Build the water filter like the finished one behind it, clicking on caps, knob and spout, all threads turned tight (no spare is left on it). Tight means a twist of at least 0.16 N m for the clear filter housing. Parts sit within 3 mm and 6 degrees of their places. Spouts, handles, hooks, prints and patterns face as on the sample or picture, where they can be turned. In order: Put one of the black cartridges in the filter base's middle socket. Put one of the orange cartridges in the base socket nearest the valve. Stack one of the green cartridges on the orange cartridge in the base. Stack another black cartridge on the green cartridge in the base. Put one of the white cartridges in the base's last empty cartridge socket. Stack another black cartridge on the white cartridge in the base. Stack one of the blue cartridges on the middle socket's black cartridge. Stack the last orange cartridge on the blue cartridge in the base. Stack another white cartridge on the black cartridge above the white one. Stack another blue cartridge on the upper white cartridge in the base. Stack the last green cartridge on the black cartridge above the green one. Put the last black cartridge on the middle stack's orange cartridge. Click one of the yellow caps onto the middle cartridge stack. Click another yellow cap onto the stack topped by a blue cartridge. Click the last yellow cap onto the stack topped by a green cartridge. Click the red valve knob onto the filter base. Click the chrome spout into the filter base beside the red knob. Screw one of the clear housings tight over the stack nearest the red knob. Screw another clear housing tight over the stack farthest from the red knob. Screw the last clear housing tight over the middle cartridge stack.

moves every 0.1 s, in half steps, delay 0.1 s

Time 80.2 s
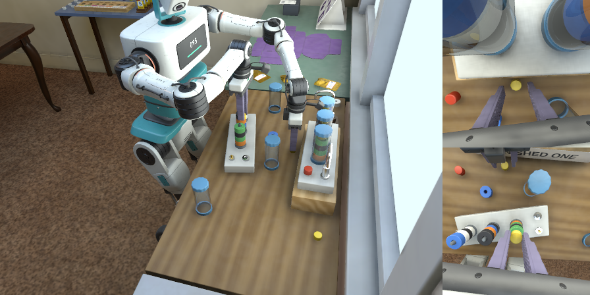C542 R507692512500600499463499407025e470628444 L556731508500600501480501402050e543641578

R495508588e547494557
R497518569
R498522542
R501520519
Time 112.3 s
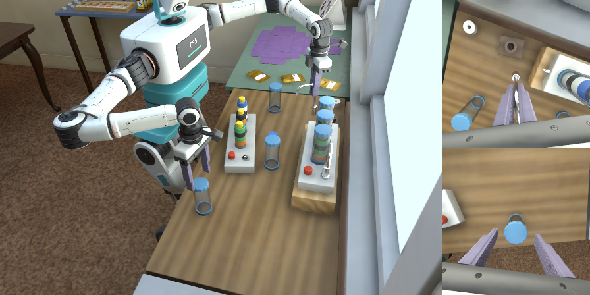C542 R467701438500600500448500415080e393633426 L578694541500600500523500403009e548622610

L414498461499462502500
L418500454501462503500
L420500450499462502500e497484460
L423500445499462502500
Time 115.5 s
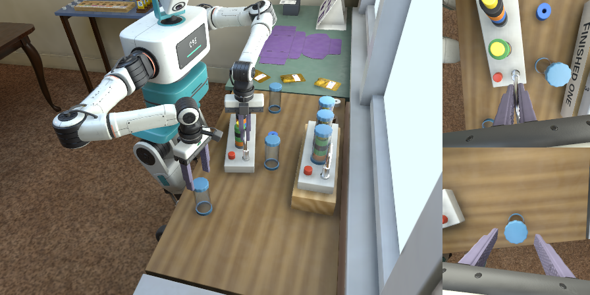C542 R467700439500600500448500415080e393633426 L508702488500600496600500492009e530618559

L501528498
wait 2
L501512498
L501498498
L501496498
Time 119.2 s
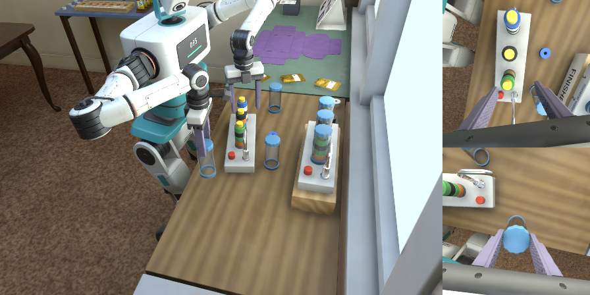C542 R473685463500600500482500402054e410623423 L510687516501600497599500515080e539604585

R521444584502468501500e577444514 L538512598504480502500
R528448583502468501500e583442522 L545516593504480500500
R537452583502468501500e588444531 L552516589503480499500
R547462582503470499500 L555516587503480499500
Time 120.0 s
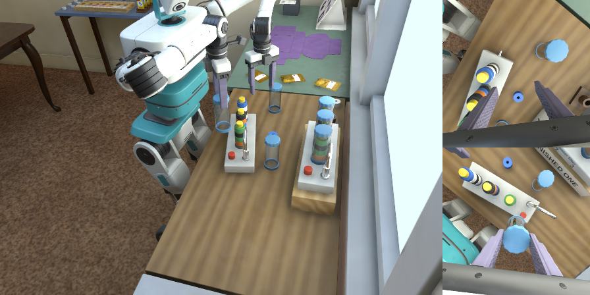C542 R490667499499600500530500405054e449603436 L531694557500600498589501545080e541610630

R556506544502478496500e553498540 L554518581502480501500
R537508529501486498500 L550518572503482499500
R521508516501492498500 L540518560503486499500
R511506506501496498500 L526516541503490499500
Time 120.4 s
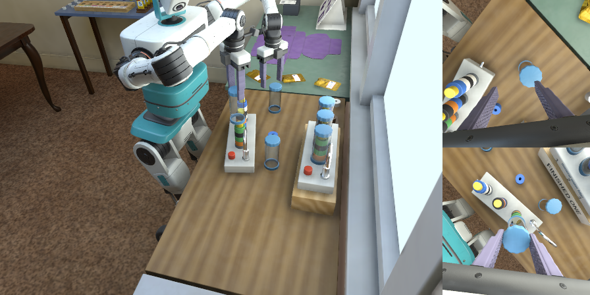C542 R502668509499600500546500411054e462603445 L542698574500600499581501558080e534617648

L515512522501494498500
L507506508
L502502501500498500500
L500500500
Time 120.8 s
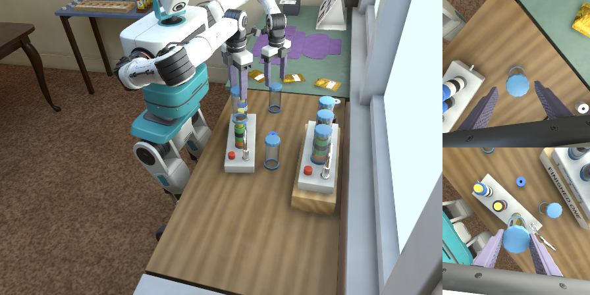C542 R504668510500600500548500412054e463603446 L546700581500600500578500562080e532621654

L500500500
hold
R498508499
R498518499
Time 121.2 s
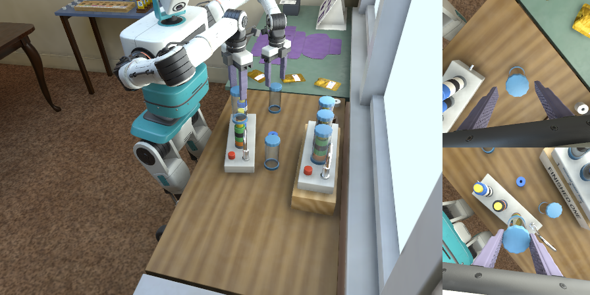C542 R504669510500600500548500412054e463603446 L546700581500600500578500563080e532621654

R498532499
R500546500
R500566500
R500580500e512532495
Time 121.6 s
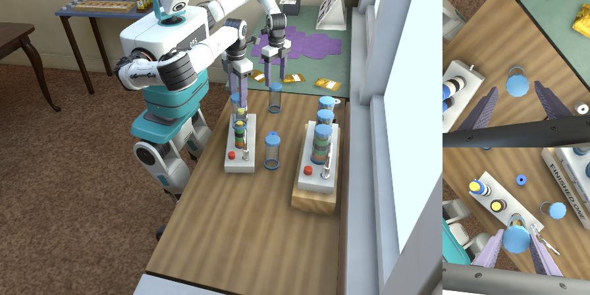C542 R503677510500600500548500412054e464607445 L546700581500600500578500563080e532621653

R500580500
R497570501
R498556499
R500540500
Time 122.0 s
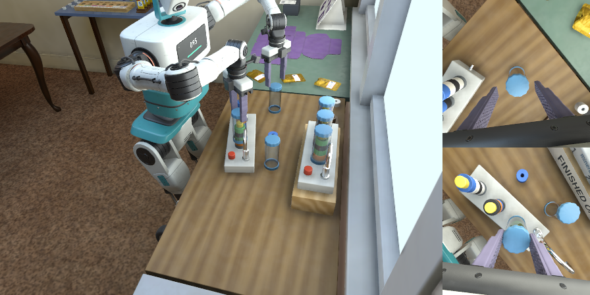C542 R503694510500600500548500412054e467614444 L546700581500600500578500563080e532621653

R502522501
R500510500500508500500
R500504500500544500500
R496502498499584502500e500486504
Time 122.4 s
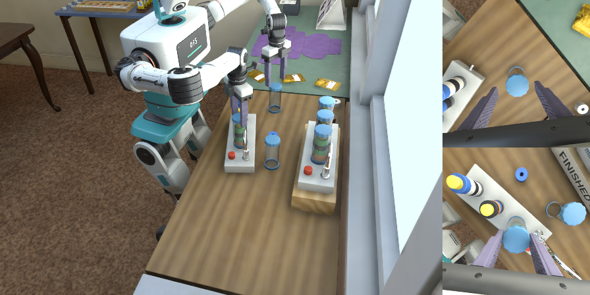C542 R503698510501600501542500409054e468618444 L546700581500600500578500563080e532621653

R496504498499604502500
R496504498499608502500
R496504498499608502500e501484507
R496502498501608503500
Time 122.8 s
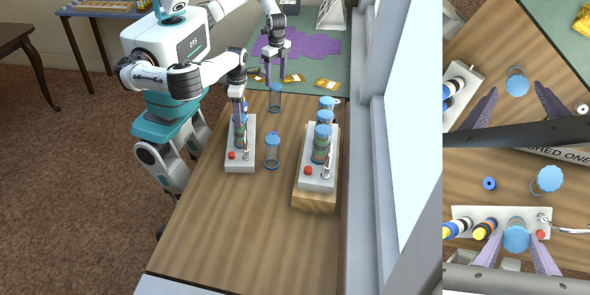C542 R503698510501600500467500405054e468615445 L546701581500600500578500563080e532621653

R496502498501610503500
R498502499501610503500e501484507
R498502499501608503500
R498502499499608502500
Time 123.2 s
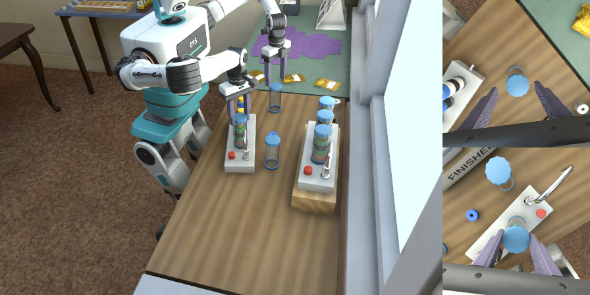C542 R503698510501600500409501459054e468611446 L546700581500600500578500563080e532621653

R498502499499606502500e500480509
R498502499501606503500
R498502499501608503500
R498502499501608503500e499480511
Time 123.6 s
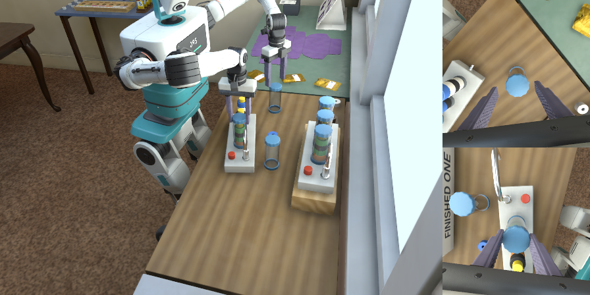C542 R503699510501600500408501538054e467607448 L546700581500600500578500563080e532621653

R498502499501608503500
R498502499501606503500
R498502499501606503500e498478512
R498502499501608503500
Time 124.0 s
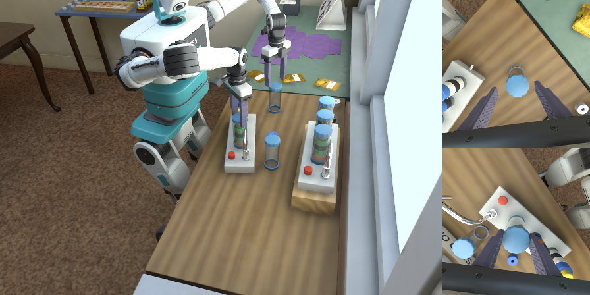C542 R503699510501600499464501593054e467603450 L546701581500600500578500563080e532621653

R498502499504608502500
R498502499504606502500
R498502499502606501500e496474516
R498502499502608501500
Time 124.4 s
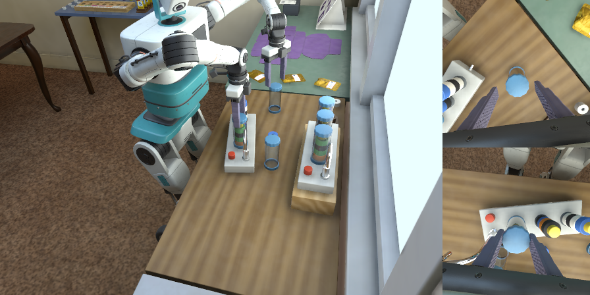C542 R503699510500600499543501590054e467598454 L546700581500600500578500563080e532621653

R498502499502608501500
R498502499503608499500
R498502499503606499500e493468526
R498502499501598498500
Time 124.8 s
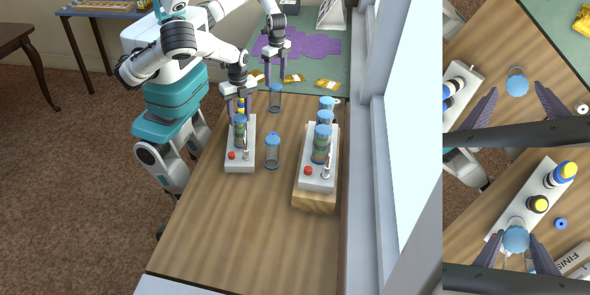C542 R503699510499600500595501530054e466592458 L546701581500600500578500563080e532621653

R498502499500562500500
R498502499500522500500
hold
hold
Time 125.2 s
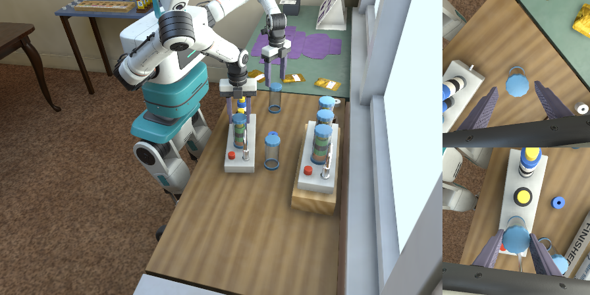C542 R503699510500600500600500493054e465587462 L546701581500600500578500563080e532621653

R498502499500498500515
hold
hold
hold
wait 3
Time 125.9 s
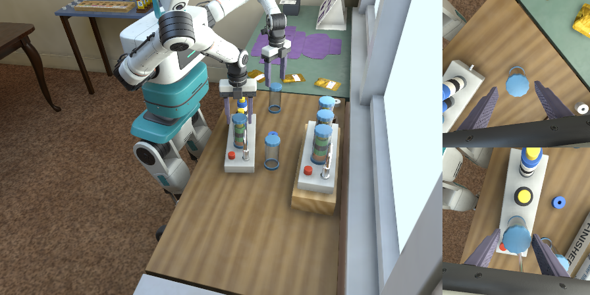C542 R503699510499600500600501493069e465587462 L546700581500600500578500563080e532621653

hold
R500500500500478500500
R500500500501438498500
R500500500501408498500
R500500500500400500500
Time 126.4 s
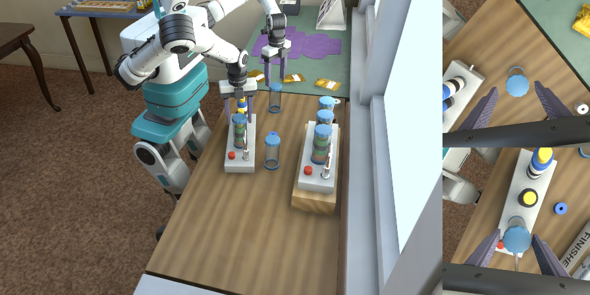C542 R503699510500600500599500515069e465589460 L546700581500600500578500563080e532621653

R502500501500400500500
R502500501501400498500
R500500500501400498500
R498500499498400499500
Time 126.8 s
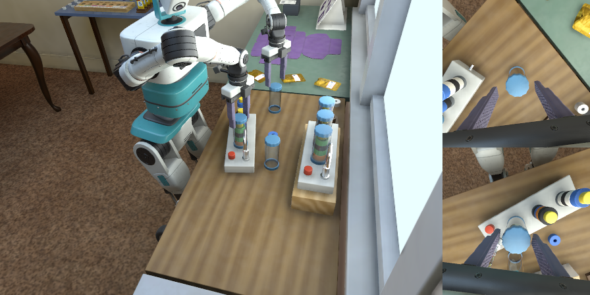C542 R503699510500600500561500579069e466596454 L546700581500600500578500563080e532621653

R500500500498400499500e502518488
R500500500500400500500
R500498500500400500500
R501500498500398500500e501520489
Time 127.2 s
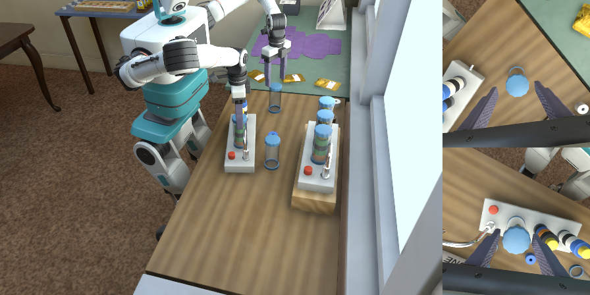C542 R503699510500600500489500599069e467601451 L546701581500600500578500563080e532621653

R500500500500398500500
R500500500500400500500
R500500500500400500500
R500500500500400500500e500514491
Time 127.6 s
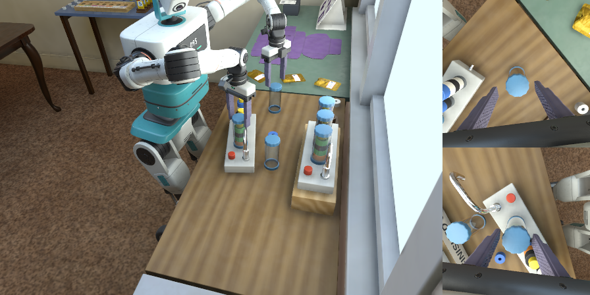C542 R503699510500600499423500564069e467606449 L546700581500600500578500563080e532621654

R500500500500400500500
R500500500500400500500
R500500500500400500500e501514494
R500500500500400500500
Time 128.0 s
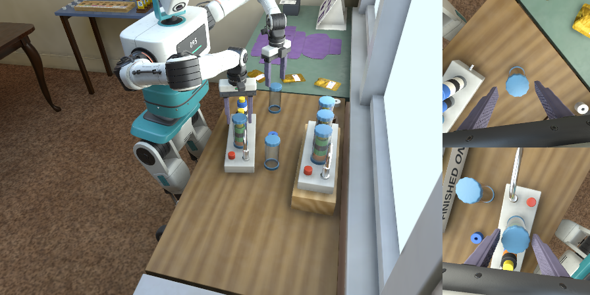C542 R503699510500600499400500493069e468610447 L546700581500600500578500563080e532621654

R500500500500400500500
R500500500500400500500
R500500500500398500500e500510496
R500500500500398500500
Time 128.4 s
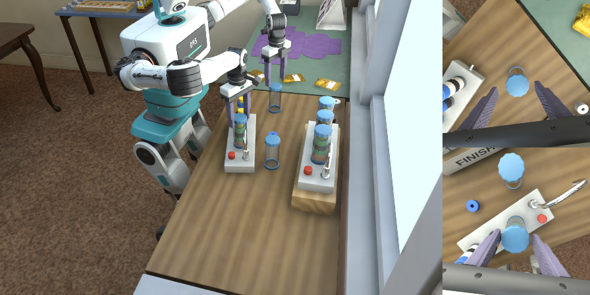C542 R503699510500600500432500426069e468613445 L546700581500600500578500563080e532621653

R500500500500422500500
R500500500500464500500
hold
hold
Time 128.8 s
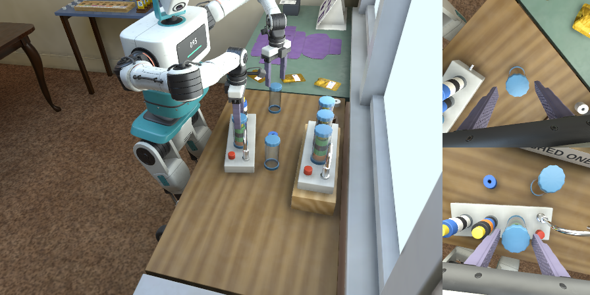C542 R503699510500600500481500402069e468615445 L546700581500600500578500563080e532621653

R500500500500500500460
R500500500500500500460
R500500500500500500460
hold
R499500497500500500460
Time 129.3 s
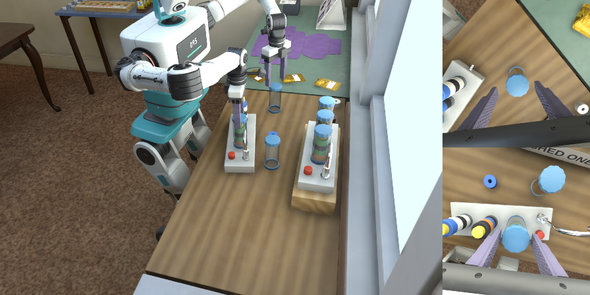C542 R503699510500600500481500402055e468615445 L546700581500600500578500563080e532621653

R499500497500500500490
R499500497500524500490
R499500497500566500490e501488507
R499500497499594502500
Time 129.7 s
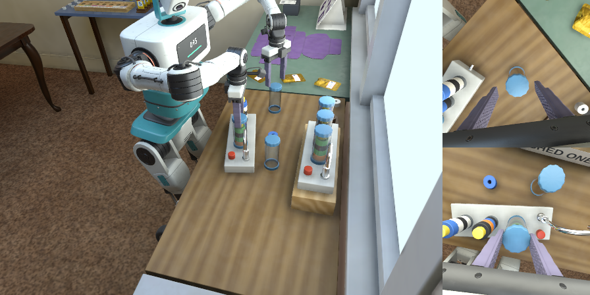C542 R503699510500600500475500403054e468615445 L546701581500600500578500563080e532621653

R499500497499604502500
R499500497499604502500e499482506
R499500497499604502500
R499500497499606502500
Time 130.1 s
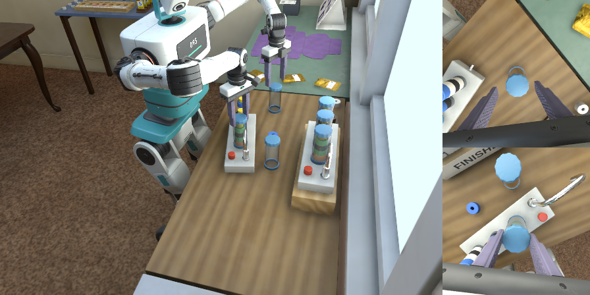C542 R503699510501600500416501445054e468612446 L546701581500600500578500563080e532621653

R499500497499606502500
R497500496499604502500e498478508
R497500496499604502500
R497500496501604503500
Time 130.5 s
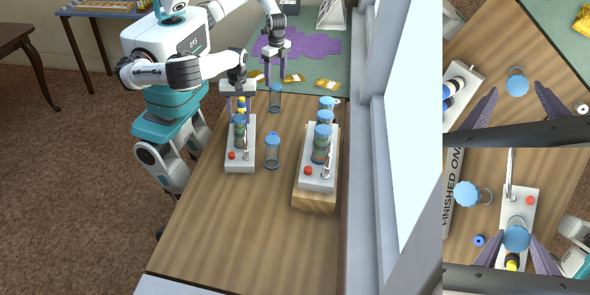C542 R503699510501600500402501520054e467608447 L546700581500600500578500563080e532621653

R497500496501606503500e497478510
R496500498501606503500
R496500498501604503500
R496500498501604503500
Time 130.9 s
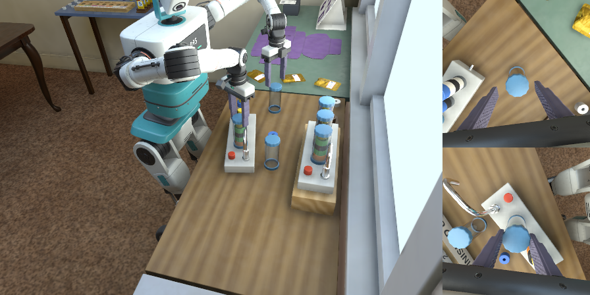C542 R504699510501600499445501584054e467604450 L546701581500600500578500563080e532621653

R496500498503606504500e496478512
R496500498503606504500
R496500498502604501500
R497500501502604501500
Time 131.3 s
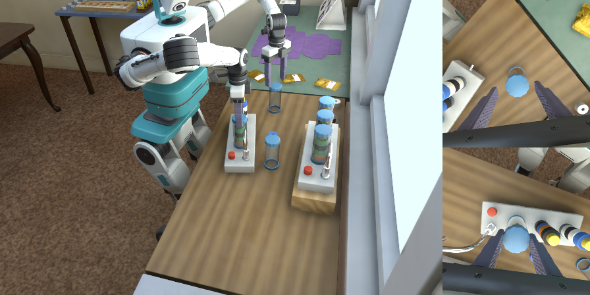C542 R504699510500600499520501598054e467599453 L546701581500600500578500563080e532621653

R497500501502604501500
R497500501503604499500e492470519
R497500501501604498500
R497500501500604500500
